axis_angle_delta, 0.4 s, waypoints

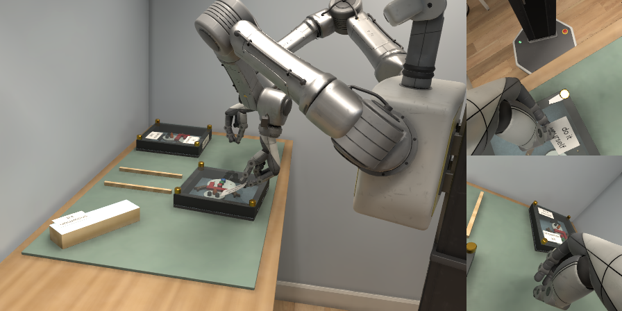R 620 -256 120, 0 1 -100, 97 -22 -1, 5, tips 17 40 134, 25 61 135, 7 62 136, -11 43 72. L 452 -14 92, 60 35 -72, 68 23 69, 0, tips 18 -44 134, 18 -57 136, 7 -48 68, -11 -47 60. Base. Camera -94 1113 635, 43 -83 -35, -87 -48 6

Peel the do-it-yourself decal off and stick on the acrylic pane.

right position: 0.0 0.0 0.0; gripper: 0.5; thumb: 0.0 0.0 0.0; index: 0.0 0.0 0.0; middle: 0.0 0.0 0.0; ring: 0.0 0.0 0.0
left position: -0.6 -0.1 -1.7; rotation: -0.30 0.95 0.00 10.1; thumb: 0.0 -0.9 -0.3; index: 0.1 0.7 -0.2; middle: 0.0 0.0 0.0; ring: 0.0 0.1 0.0
base: 0.0 0.0 0.0
